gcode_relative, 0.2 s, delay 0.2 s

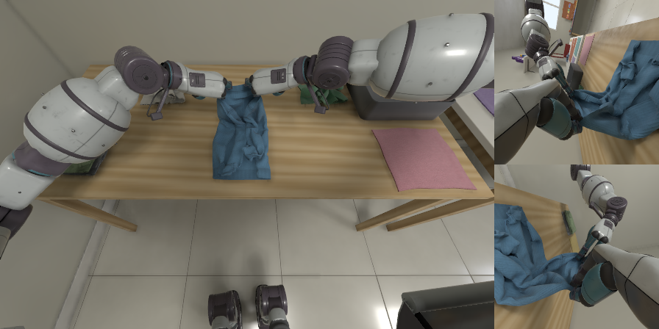R 717 -100 970, 67 14 -73, -6 99 14, 0, tips 21 43 154, 30 63 155, 5 64 155. L 720 30 967, 65 -22 -73, 18 97 -14, 0, tips 19 -48 154, 30 -63 155, 6 -62 154. Base. Head -6 60. Camera 200 -7 1381, 50 -5 -86, -11 -99 0

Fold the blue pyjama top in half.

T1 G91 G1 X-19.4 Y1.4 Z0.0 A-0.7 B-4.1 C0.0 S0.0
T2 G91 G1 X-19.2 Y2.1 Z0.4 A-0.3 B-4.2 C0.1 S0.0
